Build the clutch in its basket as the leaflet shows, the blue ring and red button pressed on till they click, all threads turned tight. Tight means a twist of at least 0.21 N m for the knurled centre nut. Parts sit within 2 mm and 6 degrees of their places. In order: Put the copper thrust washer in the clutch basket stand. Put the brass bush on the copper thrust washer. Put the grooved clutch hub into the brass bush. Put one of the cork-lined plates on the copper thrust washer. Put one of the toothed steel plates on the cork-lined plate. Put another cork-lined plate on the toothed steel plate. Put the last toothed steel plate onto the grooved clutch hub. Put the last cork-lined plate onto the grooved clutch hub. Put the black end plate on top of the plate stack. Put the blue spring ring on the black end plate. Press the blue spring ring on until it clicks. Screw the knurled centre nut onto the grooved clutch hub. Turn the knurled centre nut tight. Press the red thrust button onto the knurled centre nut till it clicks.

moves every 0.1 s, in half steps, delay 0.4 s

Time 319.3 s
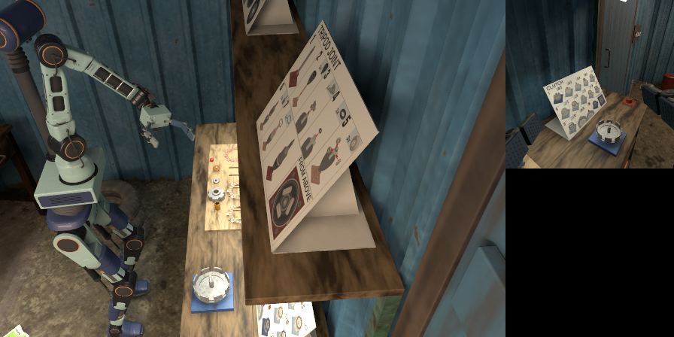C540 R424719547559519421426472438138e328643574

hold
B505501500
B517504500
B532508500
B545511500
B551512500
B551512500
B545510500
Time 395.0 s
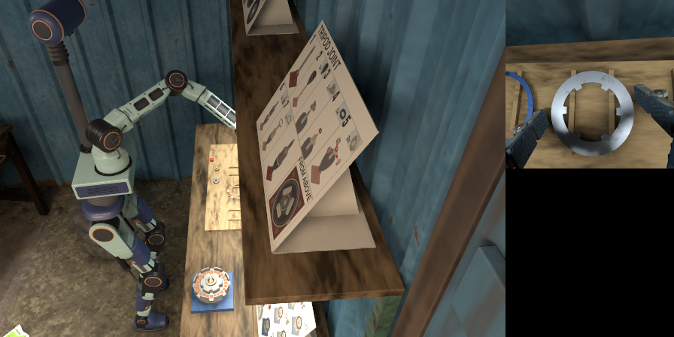C540 R513823632543589513528500404122e411711639

hold
hold
hold
R500482500
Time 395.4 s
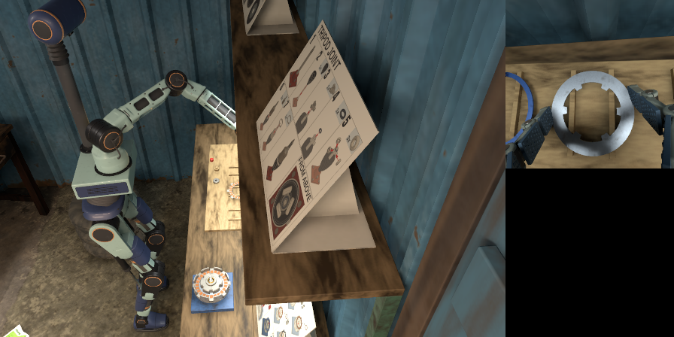C540 R513823632543589513528500404109e411711639

R501460497
R496444486500502500500
R489442469500504500500
R482454443500510500500e487460494
R472472418499514503500
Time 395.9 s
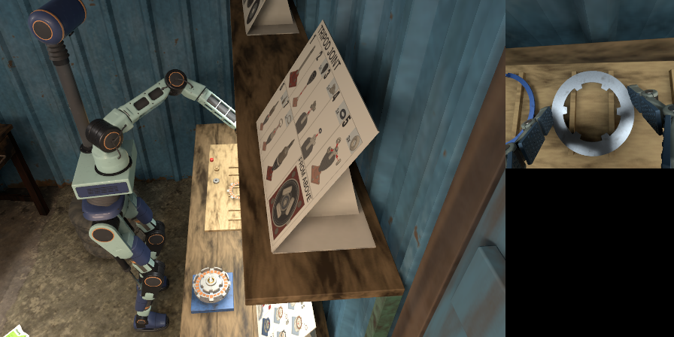C540 R513818632543589513528500404109e410709639

R468484404499516503500
R466488398498518504500
R466490400499518506500
R467490399498518504500e507480478
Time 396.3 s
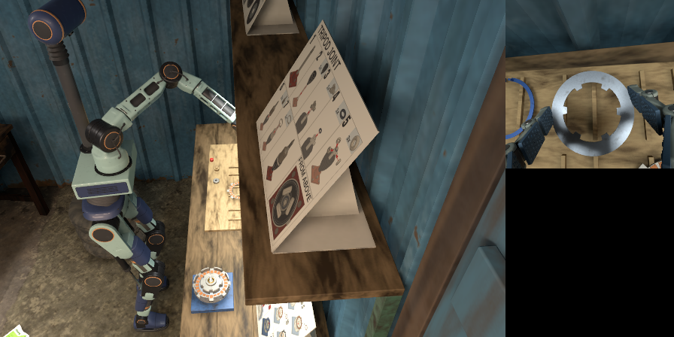C540 R509810621544589510522500402109e408700638

R467490395499518503500e509482477
R466488400499518503500e511482473
R466490398499518503500e515484471
R467490399499518503500e516486470
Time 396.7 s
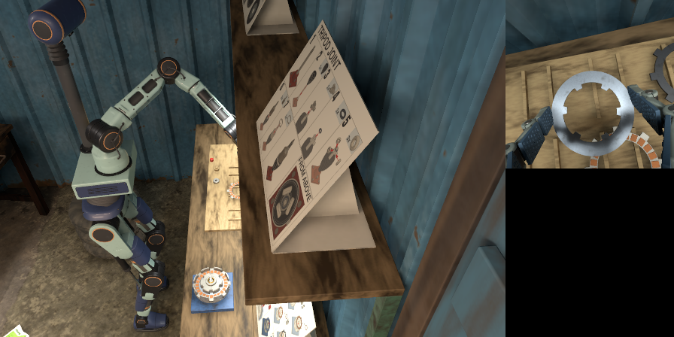C540 R501807598543590504508500400109e409693632

R467490399499516503500e517486467
R465488399498516501500e516488466
R465488396498518501500e517490465
R466488400501518502500e520494461
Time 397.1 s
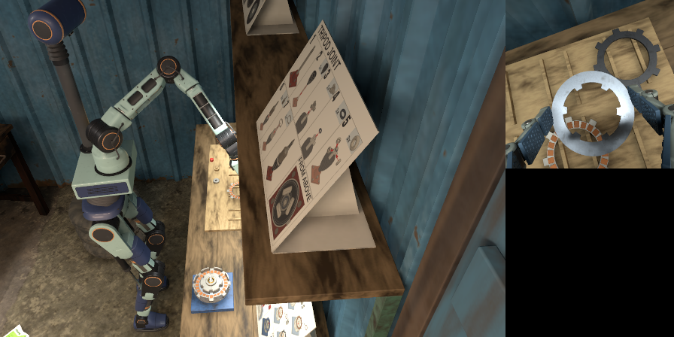C540 R493805576542591498495500400109e412689626

R467490399501518502500
R466490398498518501500
R466488398498518501500
R465488399498518501500
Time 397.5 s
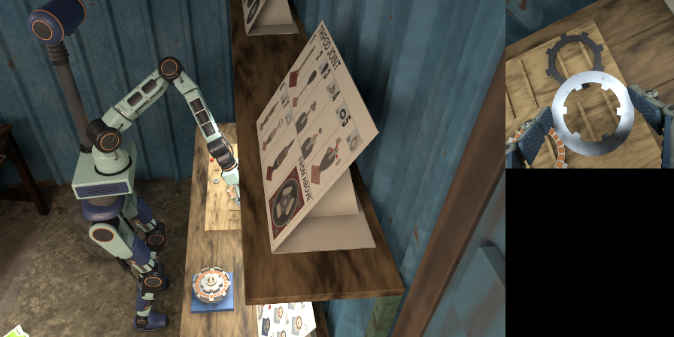C540 R486802554541591493482501402109e416687618

R466490400499518498500e522504454
R466490400499518498500e522508454
R466488398499518498500e521506448
R467488399499518498500e519506445
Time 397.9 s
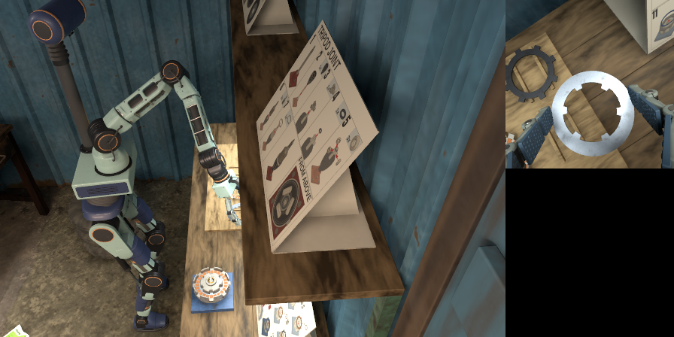C540 R477800530539591487468500405109e420686607

R465488399497518499500e518508443
R466488400497518499500e515508440
R467488399498518497500e514510438
R467490399498518497500e513514436
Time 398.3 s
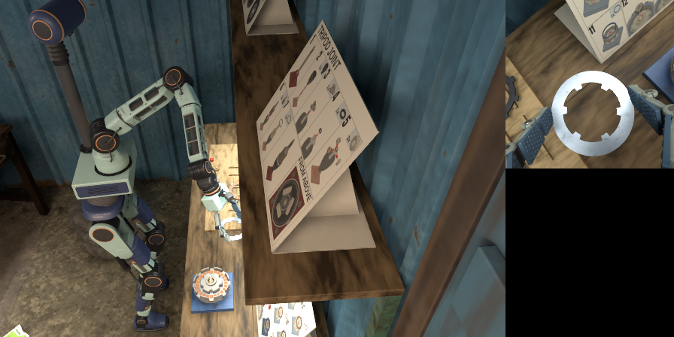C540 R470798510538591482456500410109e425687595

R466490400496518498500e510514438
R466488400496518498500e508516435
R468496404498516497500e508520435
R472508413498514497500
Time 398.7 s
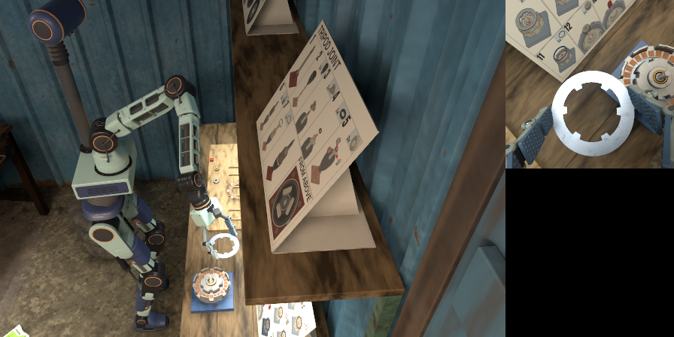C540 R462795485536590475443500418109e428690582

R480530441497510499500
R489548472497506499500
R496550491
R499538498
